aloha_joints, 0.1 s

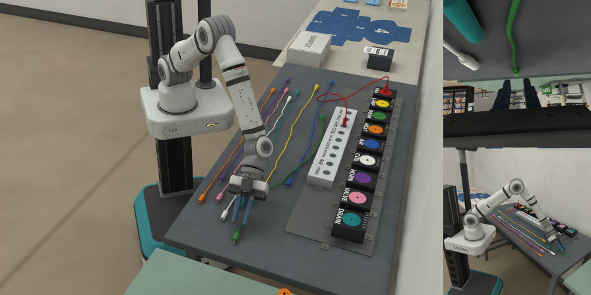R joints -16 46 99 -98 39 -45, 749 50 42, 67 -46 -58, 56 83 0, 21. Torso joints 479. Base. Camera 1651 -252 994, -78 21 -59, 26 96 0
[-0.275, 0.799, 1.720, -1.710, 0.677, -0.792, 0.20, 0.479, 0.000, 0.000, 0.000]

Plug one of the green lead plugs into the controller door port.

[-0.245, 0.836, 1.680, -1.750, 0.650, -0.790, 0.20, 0.479, 0.000, 0.000, 0.000]
